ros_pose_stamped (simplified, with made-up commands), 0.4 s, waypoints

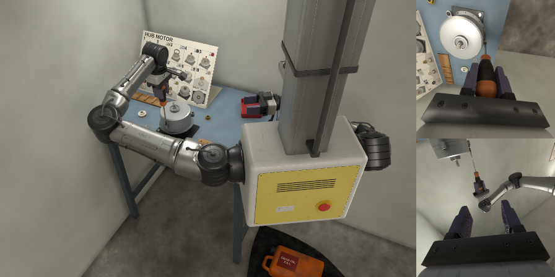R 452 63 1008, -3 100 0, -100 -3 0, 56. L 496 402 1072, 0 0 -100, -83 55 0, 29. Base. Camera -668 272 1922, 72 -3 -69, -8 -100 -4
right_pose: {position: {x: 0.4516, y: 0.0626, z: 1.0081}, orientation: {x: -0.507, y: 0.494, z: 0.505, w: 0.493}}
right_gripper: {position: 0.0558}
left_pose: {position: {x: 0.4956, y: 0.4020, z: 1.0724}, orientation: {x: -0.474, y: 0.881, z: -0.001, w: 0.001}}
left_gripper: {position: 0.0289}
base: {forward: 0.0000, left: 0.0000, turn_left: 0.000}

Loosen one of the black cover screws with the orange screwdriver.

right_pose: {position: {x: 0.4518, y: 0.0628, z: 1.0081}, orientation: {x: -0.507, y: 0.494, z: 0.506, w: 0.494}}
left_pose: {position: {x: 0.4946, y: 0.4058, z: 1.0732}, orientation: {x: 0.001, y: 1.000, z: 0.000, w: 0.001}}
left_gripper: {position: 0.0230}
base: {forward: -0.0001, left: 0.0000, turn_left: 0.000}
